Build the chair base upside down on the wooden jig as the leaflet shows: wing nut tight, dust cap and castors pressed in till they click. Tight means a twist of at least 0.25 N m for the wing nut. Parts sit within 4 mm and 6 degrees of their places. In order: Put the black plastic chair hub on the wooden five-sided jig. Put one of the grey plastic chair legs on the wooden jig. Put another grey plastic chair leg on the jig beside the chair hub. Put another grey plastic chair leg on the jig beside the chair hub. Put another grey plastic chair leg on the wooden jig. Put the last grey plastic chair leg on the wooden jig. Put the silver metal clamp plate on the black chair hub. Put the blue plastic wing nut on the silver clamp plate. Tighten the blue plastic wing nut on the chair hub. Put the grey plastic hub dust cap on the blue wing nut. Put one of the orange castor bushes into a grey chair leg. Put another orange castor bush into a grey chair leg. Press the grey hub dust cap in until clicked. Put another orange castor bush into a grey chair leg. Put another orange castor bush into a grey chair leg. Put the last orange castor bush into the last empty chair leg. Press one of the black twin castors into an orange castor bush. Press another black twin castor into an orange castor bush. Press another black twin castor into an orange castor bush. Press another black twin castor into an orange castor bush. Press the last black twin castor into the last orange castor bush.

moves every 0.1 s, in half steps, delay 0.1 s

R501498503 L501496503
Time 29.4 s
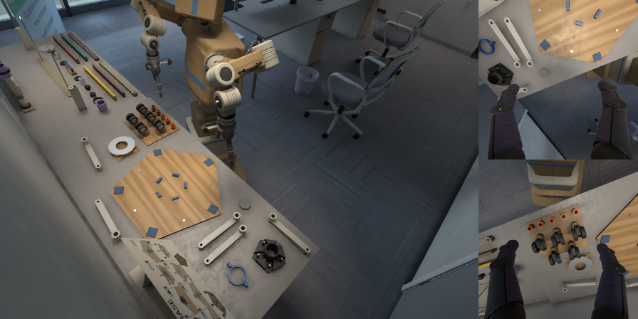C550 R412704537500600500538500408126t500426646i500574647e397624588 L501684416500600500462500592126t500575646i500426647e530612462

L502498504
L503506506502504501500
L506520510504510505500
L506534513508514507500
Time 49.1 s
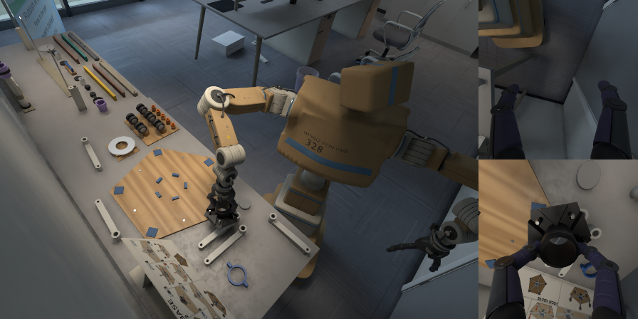C550 R500732383500600499594500465051t500467646i500534647e488640432 L674720331500600500590500457126t500575646i500426647e721640352

R395496572502502501500e471506569
R397496572e478508561
R396496571e483508557
R396498571e486516547
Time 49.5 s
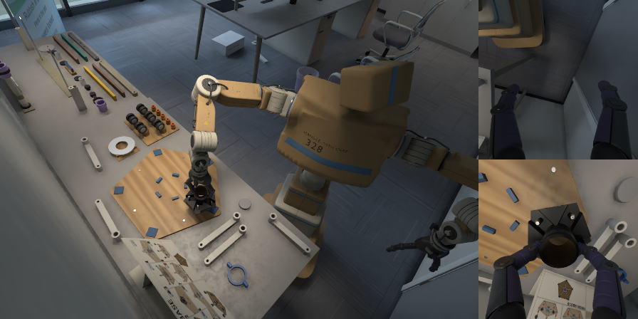C550 R476732399500600500593500464051t500467646i500534646e481642449 L674720331500600500590500457126t500575646i500426647e721640352

R398502570
R400510571
R404518564
R421530551499502502500e495536492
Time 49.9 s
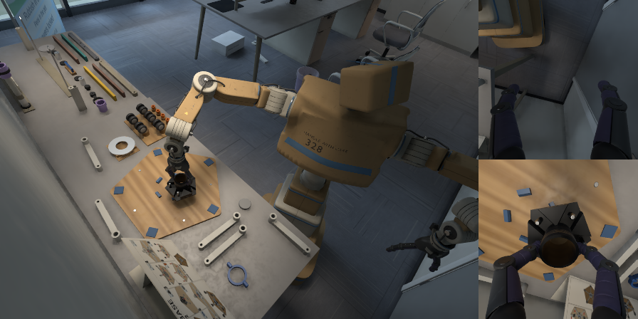C550 R454734414501600500593499464051t500467646i500534646e479645459 L674720331500600500590500457126t500575646i500426647e721640352

R442540540e496546486
R468538523501500503500
R487530511
R499514502
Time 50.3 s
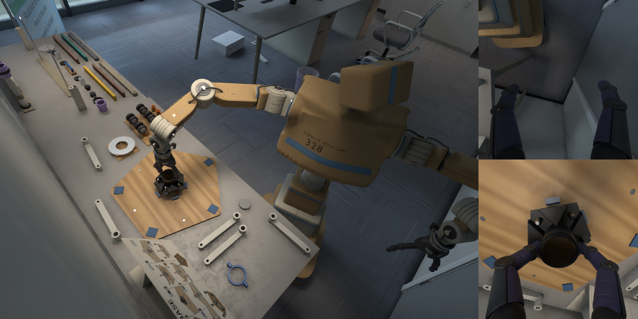C550 R440742423501600499593499464051t500467646i500534646e478653458 L674720331500600500590500457126t500575646i500426647e721640352

R502502501
hold
hold
hold
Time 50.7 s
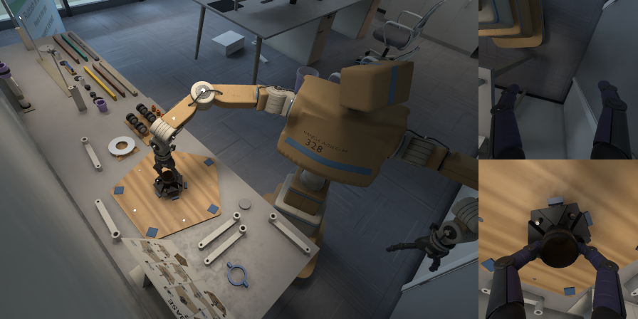C550 R439745424500600500593500464051t500467646i500534646e478655457 L674720331500600500590500457126t500575646i500426647e721640352

hold
R505494499
R506494497
R505494499
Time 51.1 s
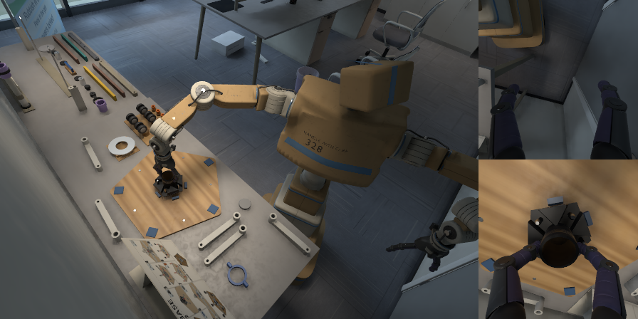C550 R440745423500600499593500464051t500467646i500534646e478654457 L674720331500600500590500457126t500575646i500426647e721640352

hold
hold
hold
hold
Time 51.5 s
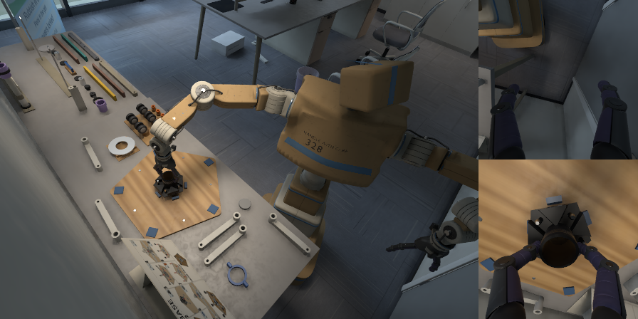C550 R440745423500600500593500464051t500467646i500534646e478654457 L674720331500600500590500457126t500575646i500426647e721640352

hold
R505504503
R507514504499500497500
R505518503
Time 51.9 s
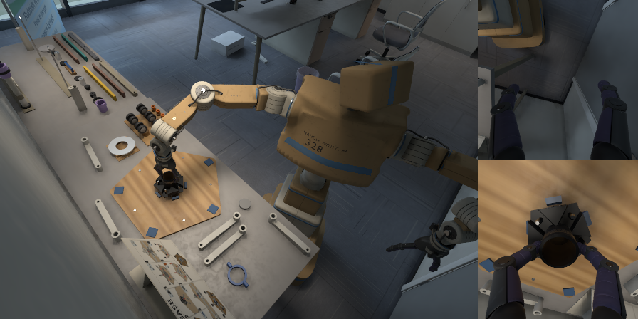C550 R440746423500600499593500464051t500467646i500534646e478655458 L674720331500600500590500457126t500575646i500426647e721640352

R503516502
R503514502
R503510502e499520495
Re500514496
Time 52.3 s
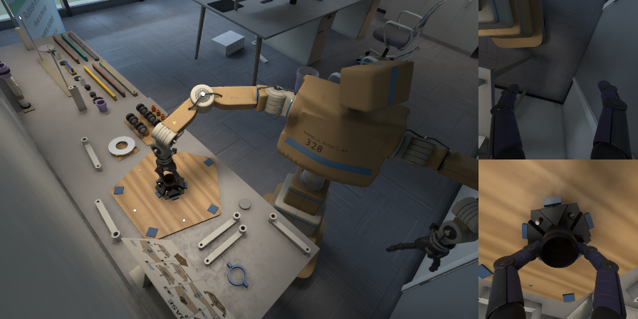C550 R441751423501600499593499464051t500467646i500534646e478657457 L674720331500600500590500457126t500575646i500426647e721640352

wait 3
Rt500513497i500480495
Rt500501500i500499500
Rt500498500i500502500
Rt500496500i500504500
Rt500489500i500509500
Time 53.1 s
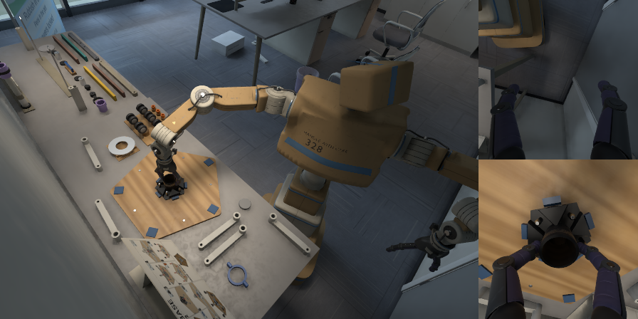C550 R441751423501600499593499464055t500465646i500537647e478659457 L674720331500600500590500457126t500575646i500426647e721640352

Rt500485500i500514500
Rt500489500i500510500
Rt500496500i500505500
R502488501t500512500i500489500
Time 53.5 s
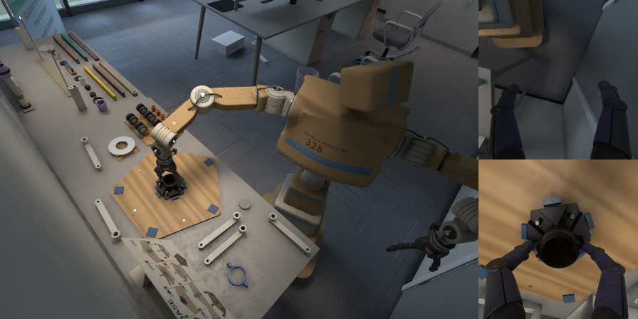C550 R441751423501600499593499464081t500451646i500548647e478659457 L674720331500600500590500457126t500575646i500426647e721640352

R504468500t500513500
R519446495500496500500t500512500i500488500
R550430483500490500500t500501500i500497500
R580428471500482500500t500513498i500482497
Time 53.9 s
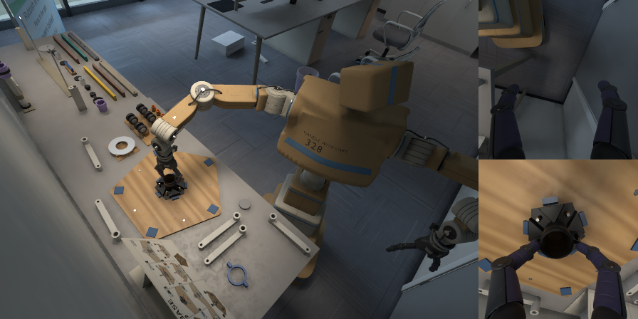C550 R443743422501600499594499466059t500462646i500537647e477656459 L674720331500600500590500457126t500575646i500426647e721640352

R604442462500476500500t500515497i500479495e503468515
R619458456500472500500t500516497i500478495e505468496
R622472454501470498500t500497502i500506502e507464476
R626480451501470498500e508470458
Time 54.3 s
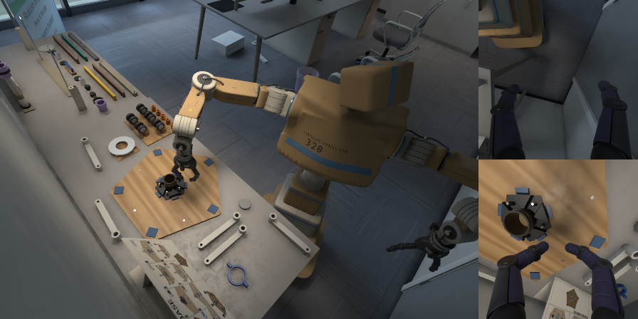C550 R466732413499600499599500484023t500478643i500517643e478649464 L674720331500600500590500457126t500575646i500426647e721640352

R627486454501472498500t500491502e511478446
R628490452500470496500e514480436
R628492452500470496500i500502500
R627494454501470498500e535470409
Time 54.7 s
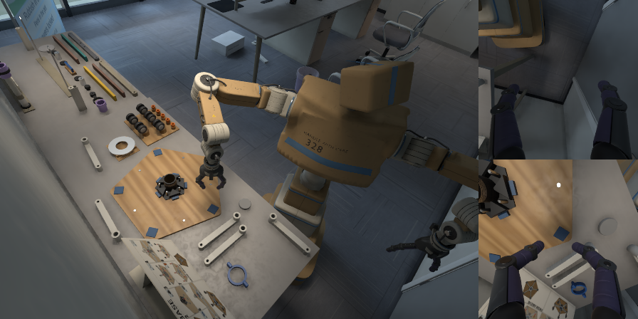C550 R493729402500600499600501506046t500468646i500531647e480643453 L674720331500600500590500457126t500575646i500426647e721640352

R628498452501470498500e545472401
R628500452499470497500e554480402
R628502452499470497500
R627504454499470497500
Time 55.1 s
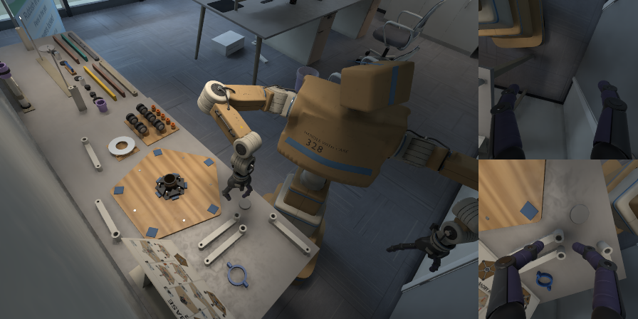C550 R521729391499600499596501529047t500468646i500531647e489637433 L674720331500600500590500457126t500575646i500426647e721640352

R624508455499472497500
R625512453499470497500
R622518454501470498500e601512420
R620524457498472499500
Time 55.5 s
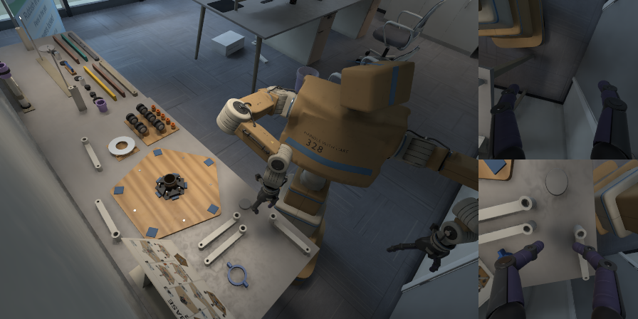C550 R548732380500600500587500550047t500468646i500531647e507638412 L674721331500600500590500457126t500575646i500426647e721640352

R616534457498472499500
R604544462498474499500
R580554471498480499500
R553556480498488499500
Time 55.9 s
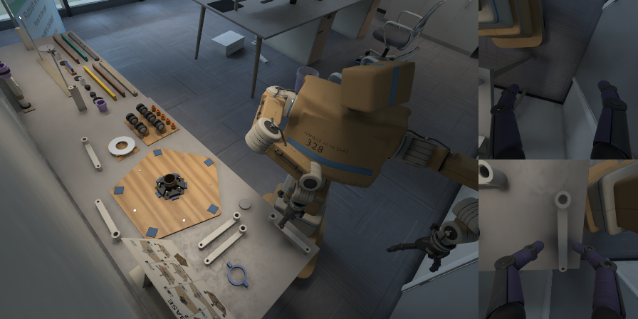C550 R573741371500600501575500566047t500468646i500531647e531644398 L674721331500600500590500457126t500575646i500426647e721640352

R527548490497494498500
R506532497
R500516500498498499500
hold
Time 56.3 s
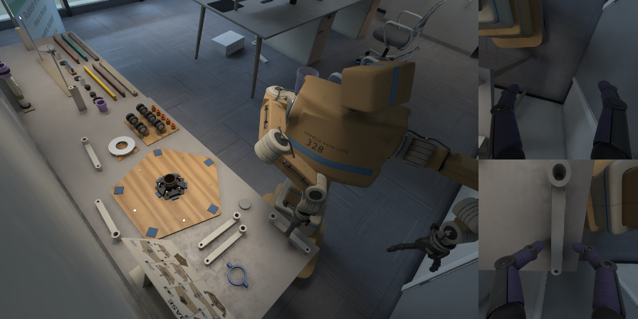C550 R578750368500600500572499569047t500468646i500531647e540652395 L674720331500600500590500457126t500575646i500426647e721640352

hold
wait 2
R496498502
R494498506
R494498506
